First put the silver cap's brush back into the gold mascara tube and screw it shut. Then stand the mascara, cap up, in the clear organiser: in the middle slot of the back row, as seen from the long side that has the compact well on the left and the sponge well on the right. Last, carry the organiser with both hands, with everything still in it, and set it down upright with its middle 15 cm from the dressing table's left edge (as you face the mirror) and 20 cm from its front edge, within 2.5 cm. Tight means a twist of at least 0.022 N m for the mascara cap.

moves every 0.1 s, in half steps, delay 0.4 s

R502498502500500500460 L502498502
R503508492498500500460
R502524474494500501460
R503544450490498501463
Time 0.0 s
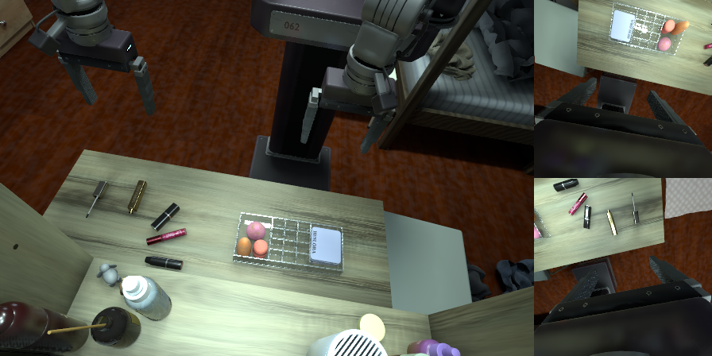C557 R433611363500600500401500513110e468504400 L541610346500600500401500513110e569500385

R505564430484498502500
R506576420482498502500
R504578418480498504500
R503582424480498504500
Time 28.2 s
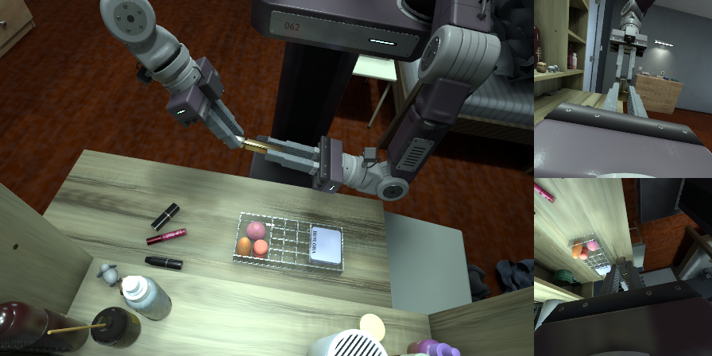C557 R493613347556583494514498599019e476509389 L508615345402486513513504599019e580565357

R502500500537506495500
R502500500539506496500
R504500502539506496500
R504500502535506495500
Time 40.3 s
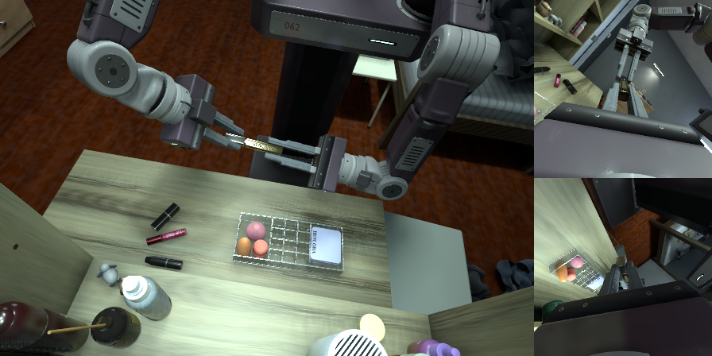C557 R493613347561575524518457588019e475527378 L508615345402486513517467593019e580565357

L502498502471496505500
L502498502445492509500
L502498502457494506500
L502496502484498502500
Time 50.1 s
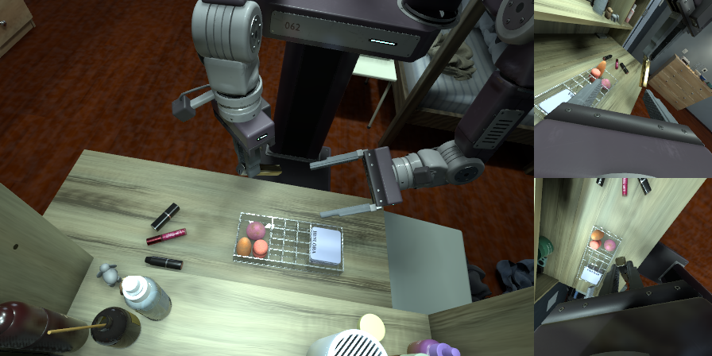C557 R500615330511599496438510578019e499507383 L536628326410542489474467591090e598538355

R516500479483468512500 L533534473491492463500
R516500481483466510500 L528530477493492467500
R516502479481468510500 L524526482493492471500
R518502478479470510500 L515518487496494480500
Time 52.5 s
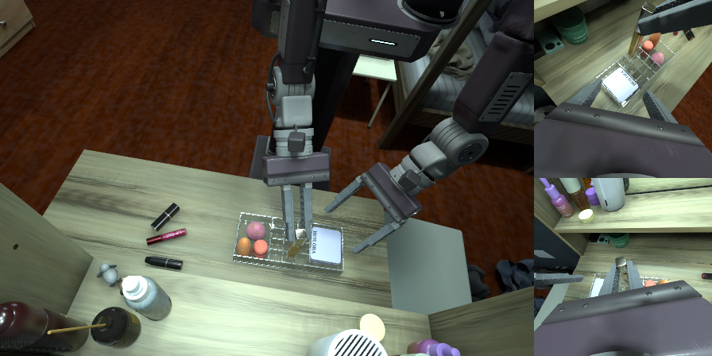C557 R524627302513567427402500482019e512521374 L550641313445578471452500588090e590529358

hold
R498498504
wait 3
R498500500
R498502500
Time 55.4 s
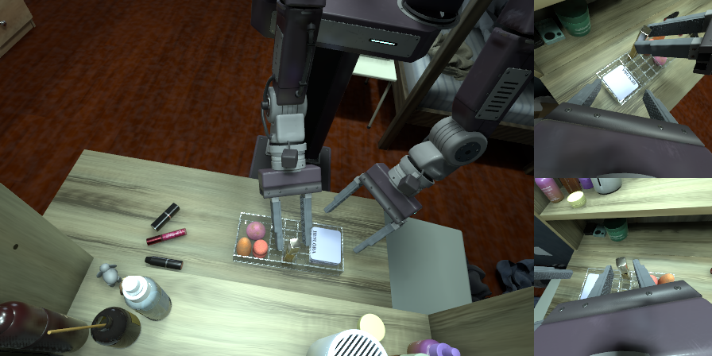C557 R523635303514567427402500481044e512529371 L551642314453585475441490580090e588528359

R447498529506512499500 L498502504509470485500
R456510520506512501500 L496502502502474482500
R462514515506512501500 L496502502492486477500
R464514515506512501500 L496500502484496474500
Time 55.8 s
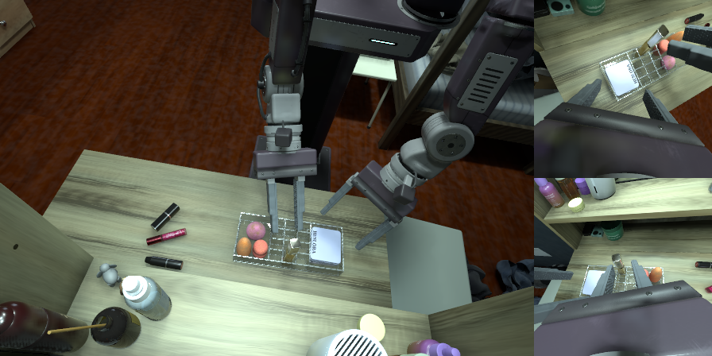C557 R516630310510569428401501486013e509521373 L551643315465591477425487565090e582525361

R466514517506510501500 L494500499479504472500
R468514517506510501500 L496500500477508470500
R472516517504510500500 L496500502478504474500
R476520516504510502500 L496500502480496482500
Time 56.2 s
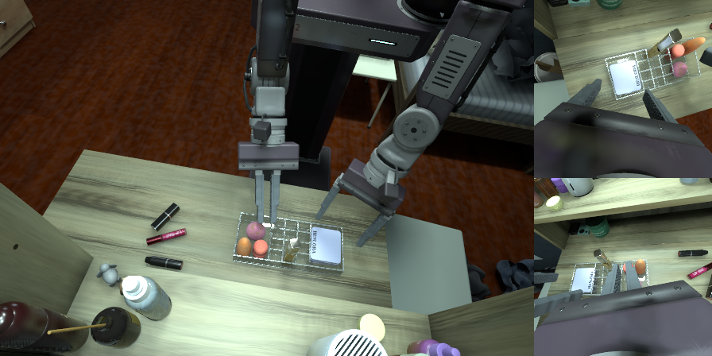C557 R507633313504572431400501496014e505522373 L550643314484594468417505556090e574524364

R477520514504510502500 L496500500480484494500
R479518514504510500500 L494498499481476506500
R483516514504508500500 L494496499483472514500
R487514511502506500500 L492498499484470521500
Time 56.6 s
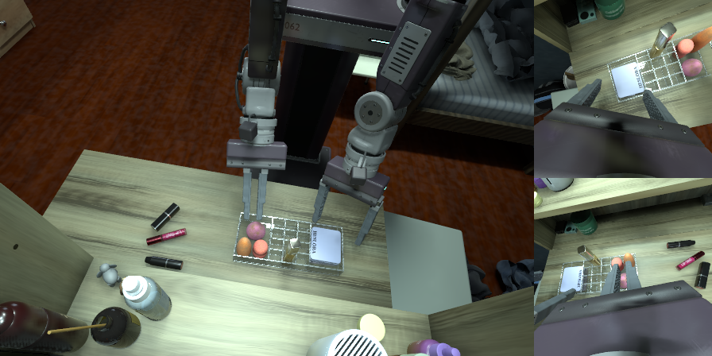C557 R502637316500574433400501502014e503524373 L549643314498590456420525555090e564525368

R491512509502504500500 L494498501486470525500
R493510507502504502500 L494498501487474527500
R493510507502504502500 L494498499489476527500
R495508508 L494498499491476527500
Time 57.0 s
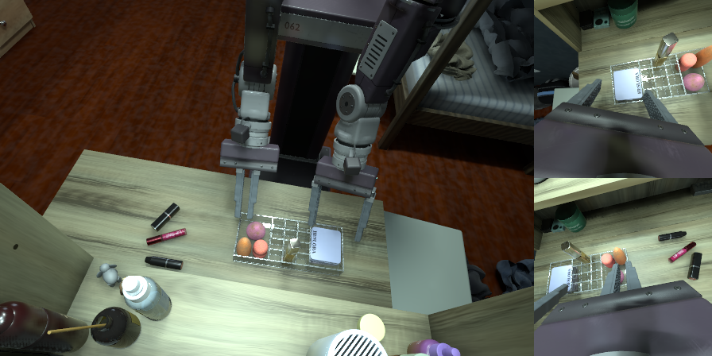C557 R498641319496576435400501508014e501526372 L547643313500583445410524535090e560527370

R497504506500502500500 L496498502494482524500
L498498502496488516500
L500498502499494508500
hold
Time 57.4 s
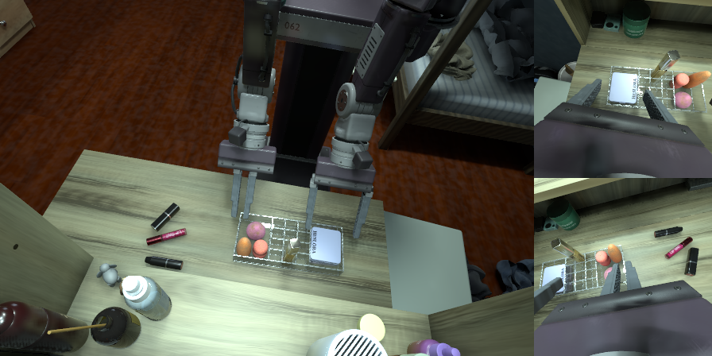C557 R496643320494577436400500510014e501528371 L546643313496578438402507516090e559529370

hold
R502504498 L500504498
R501508494 L503510494498500500500
R501516490 L503514492
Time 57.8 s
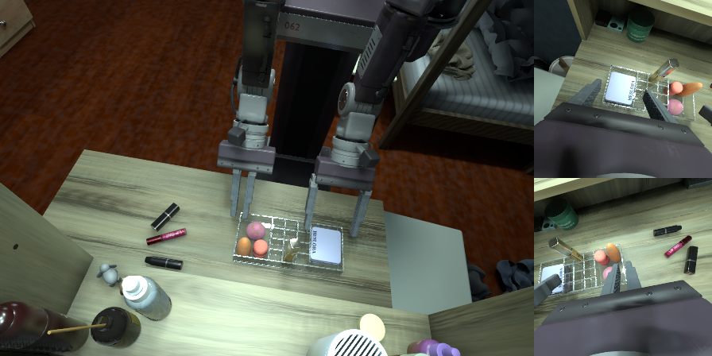C557 R496644320493577436401500511014e501528371 L545643313493577437401500511090e559529370

R501522486 L501518490
R501526490 L501520492
R501526494 L501520492
R500524498 L502518496
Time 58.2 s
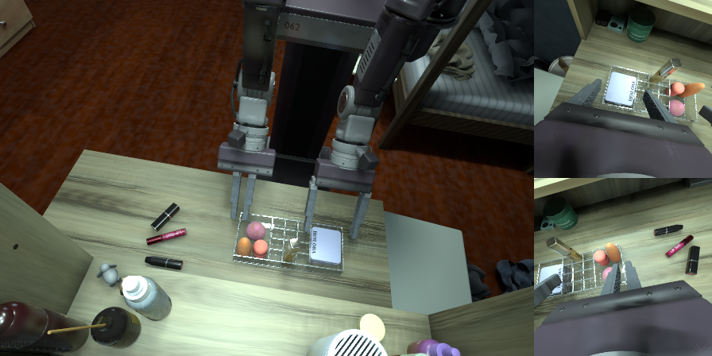C557 R496646319493577436401500510014e501530370 L545645312494577436401500510090e559531369

R502520500 L502516498498500502500
R502514502 L502512500
R502508502 L502508502
hold
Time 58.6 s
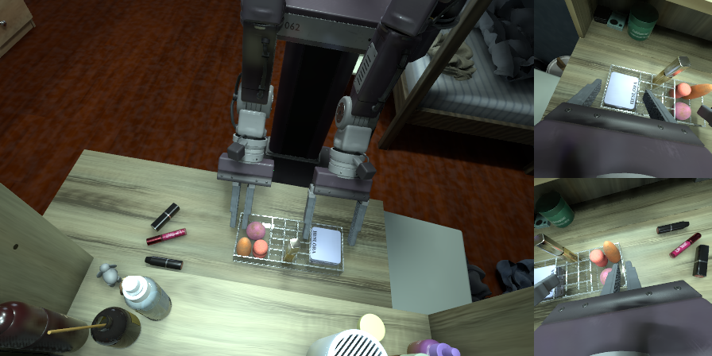C557 R496652317493577436401500510014e501536368 L545650310494577436401500511090e559536367

hold
hold
R500498502500500500486 L500498502500500500460
L500498502500500500460
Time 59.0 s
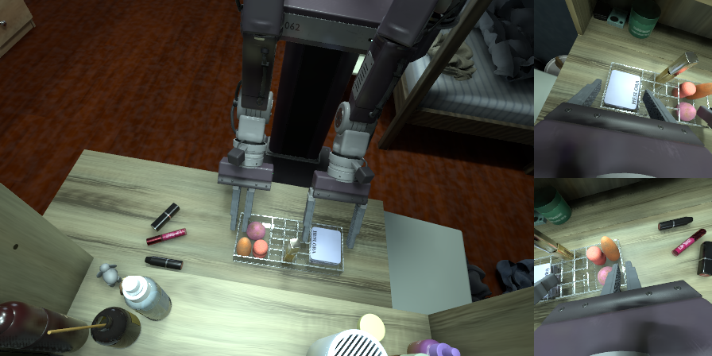C557 R496654317493577436401500510014e501539368 L545652310493576435401500510090e559538367

L500498502500500500460
L502498502500500500460
L502498502500500500490
L502498500500500500490
L502498500500500500490
hold
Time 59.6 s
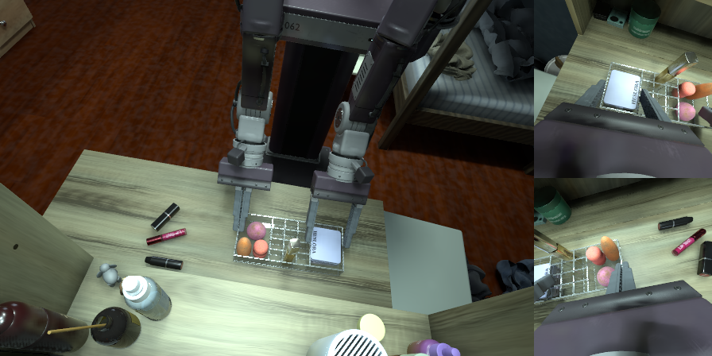C557 R496654317493577436401500510002e501539368 L545652310493576436401500510075e559538367

L502498502
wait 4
R502494502 L502494500
R502488502 L502486500
R504478500 L504478498
R508472499 L508472497
R523472492 L523472490
R540474484500500500500 L540474480500502500500
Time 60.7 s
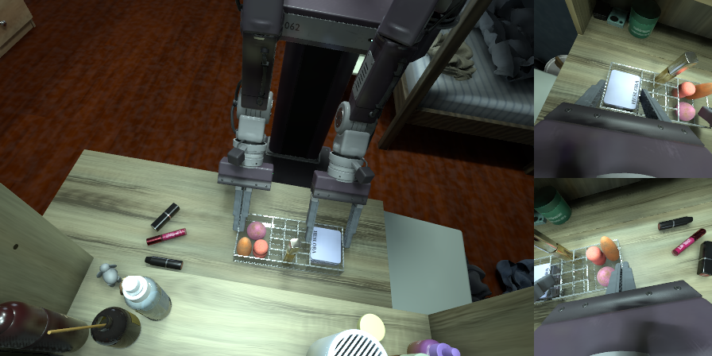C557 R496653317493577436401500511002e501538368 L545650309493576436401500511075e559537367

R557482473500502500500 L557482469
R567492468498502500500 L568492464500502500500
R567502468498502500500 L568502464498502498500
R561508474498502500500 L559508467
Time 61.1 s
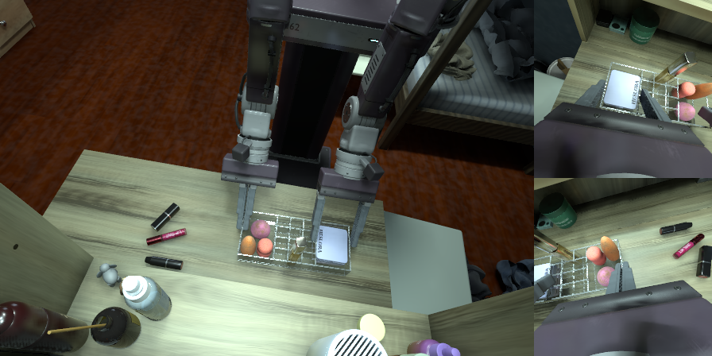C557 R500648315493577437401500511002e506533369 L550646307492576436401500512075e563532366

R542516482 L542516478
R525520490 L525520488
R510518499 L511520495
R504516502 L502518498
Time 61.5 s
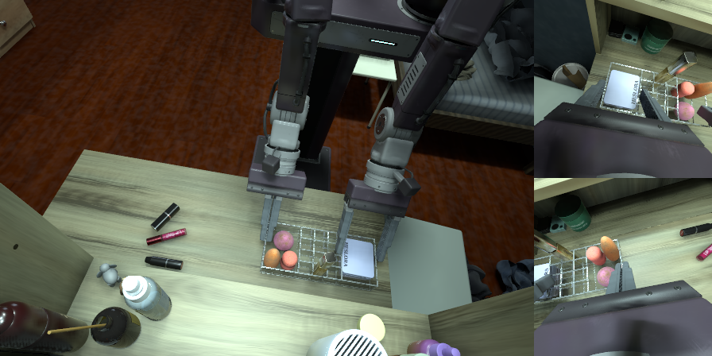C557 R514649308491577437401500514002e517535370 L563646299490576436401499514075e575533360

R502510504 L500512502
R500504504 L500506502
hold
hold
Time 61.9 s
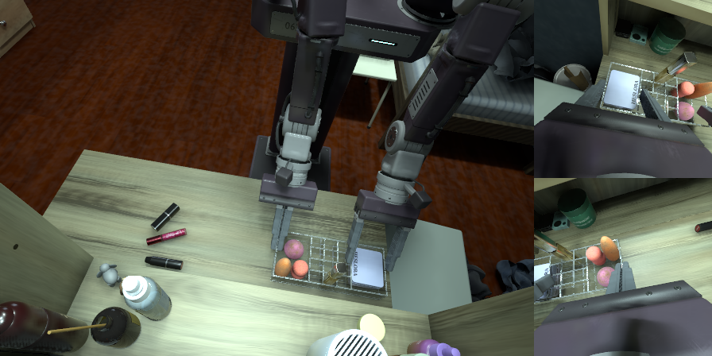C557 R517654306491577437401500514002e519540369 L566651298490576436401499515075e578537358

R500500504500500500512 L500500500500500498515
hold
hold
R500500502
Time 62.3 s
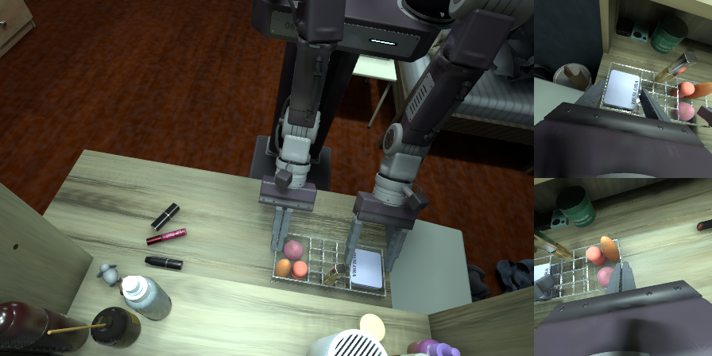C557 R517654306491577436401500514002e519541369 L566652298490576436401499514075e578538358

R500498502
R500490504 L500490504
R501480506 L501480508
R501466512 L503466512
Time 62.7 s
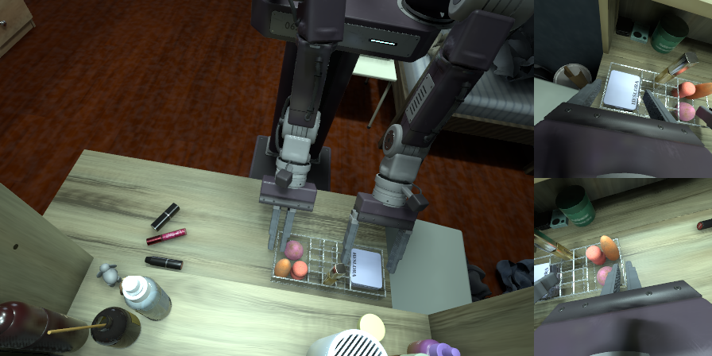C557 R517654306491577436401500514014e519541369 L566652297490576436401500514090e578539358

R502454518 L502456520
R505440533 L503440532
R506428547 L506430547
R507422557 L509422557
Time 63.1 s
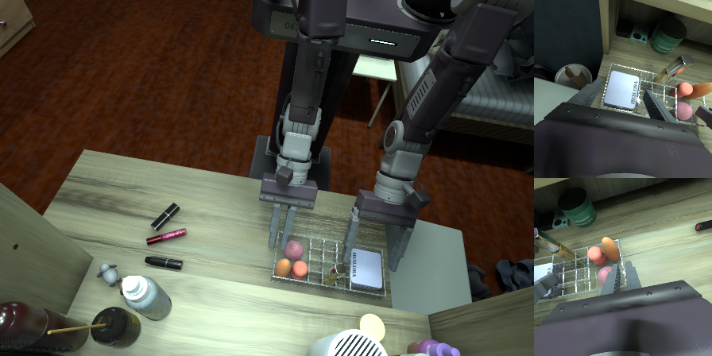C557 R517651307491577437401500514014e520537370 L567648299491576436401500514090e578535359

R506422559 L508422559
R505438549 L507436549
R503458534 L505456535
R502478516 L500478516
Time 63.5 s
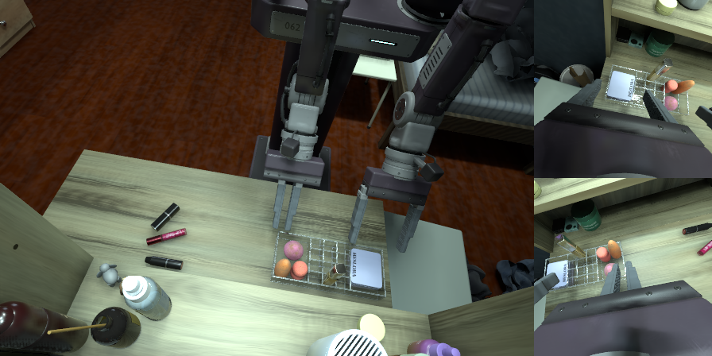C557 R519637316491577436401500513014e521523375 L568634307490576436401500514090e578520364

R499492506 L500494504
hold
hold
R500498502
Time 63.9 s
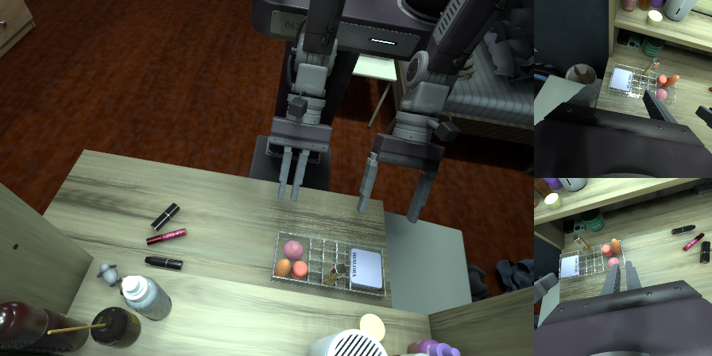C557 R520627324491577436401500514014e522513381 L569625315490576436401500514090e579510370

hold
hold
L500498502
hold
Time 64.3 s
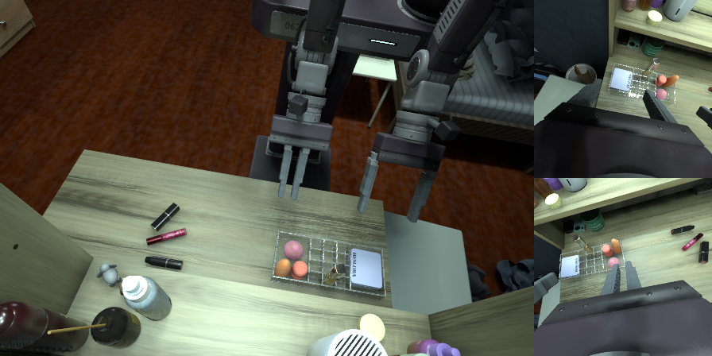C557 R519627324491577436401500514014e522513381 L569625315491576436401500514090e579510370

hold
hold
hold
hold
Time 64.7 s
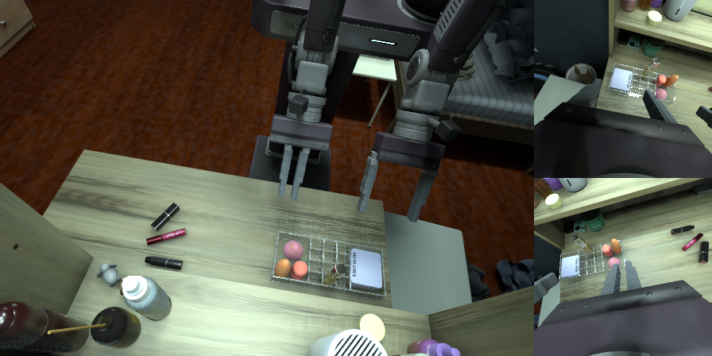C557 R519627324491577436401500514014e522513381 L569625315491576436401500514090e579510370

hold
hold
hold
hold
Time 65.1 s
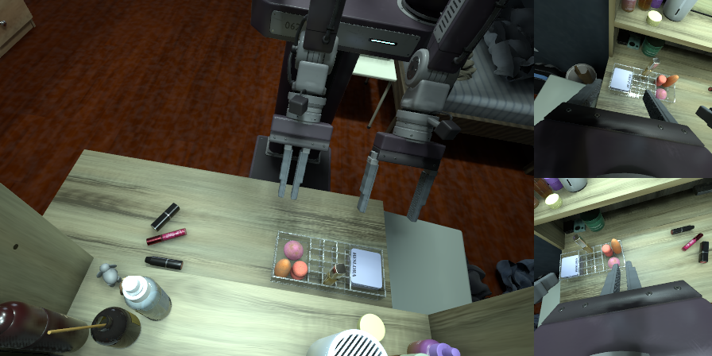C557 R519627324491577436401500514014e522513381 L569625315491576436401500514090e579510370

done
